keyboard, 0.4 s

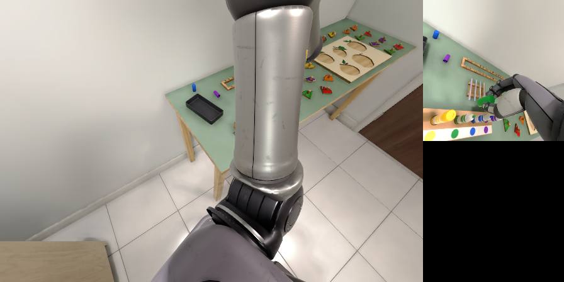R 212 386 502, 0 100 5, -1 -5 100, 10, tips 13 27 104, 20 50 105, 5 50 105, -8 36 47. Base. Head -48 58. Camera 580, 0 85 52, 100 0 0

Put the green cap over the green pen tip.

> d8 f12 s6 x10
